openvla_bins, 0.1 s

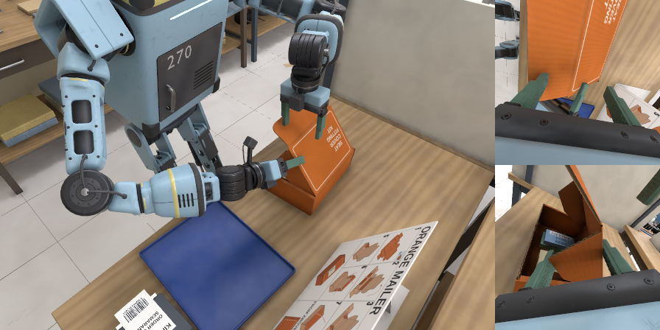R 118 -8 913, 76 -25 60, 59 -12 -80, 70. L 143 -99 860, 5 73 69, 78 40 -49, 90. Base. Camera 1582, 0 -69 -73

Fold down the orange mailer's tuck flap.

128 128 128 128 128 128 149 127 135 136 127 130 127 209 128 128 128
